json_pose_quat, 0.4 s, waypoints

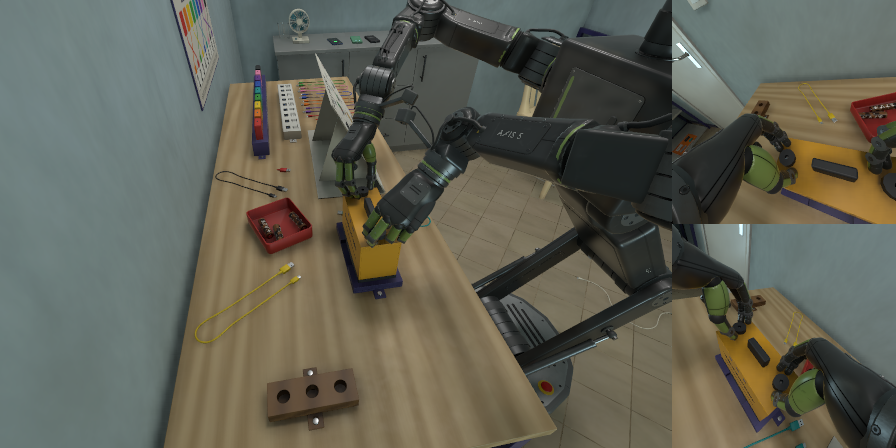R 511 -68 140, -16 27 -95, 87 50 0, 30, tips 14 25 124, 24 69 125, 6 71 125, -10 43 56, -22 42 51. L 509 68 141, 18 -25 -95, -80 -61 1, 32, tips 15 -23 124, 23 -70 126, 6 -70 125, -10 -40 66, -21 -39 59. Base. Camera 671 503 566, -13 -73 -67, -98 18 0
{"right": {"position": [0.511, -0.068, 0.140], "rotation": [0.141, -0.493, -0.855, -0.079], "gripper": 0.030, "thumb": [0.014, 0.025, 0.124], "index": [0.024, 0.069, 0.125], "middle": [0.006, 0.071, 0.125], "ring": [-0.010, 0.043, 0.056], "little": [-0.022, 0.042, 0.051]}, "left": {"position": [0.509, 0.068, 0.141], "rotation": [0.073, 0.886, -0.438, 0.136], "gripper": 0.032, "thumb": [0.015, -0.023, 0.124], "index": [0.023, -0.070, 0.126], "middle": [0.006, -0.070, 0.125], "ring": [-0.010, -0.040, 0.066], "little": [-0.021, -0.039, 0.059]}, "base": [0.000, 0.000, 0.000]}

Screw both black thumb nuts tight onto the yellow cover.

{"right": {"position": [0.510, -0.070, 0.139], "rotation": [0.147, -0.409, -0.898, -0.071], "index": [0.024, 0.068, 0.125], "middle": [0.006, 0.071, 0.126], "ring": [-0.010, 0.042, 0.057], "little": [-0.022, 0.042, 0.052]}, "left": {"position": [0.508, 0.065, 0.139], "rotation": [0.029, 0.974, -0.171, 0.147], "index": [0.023, -0.071, 0.126]}}
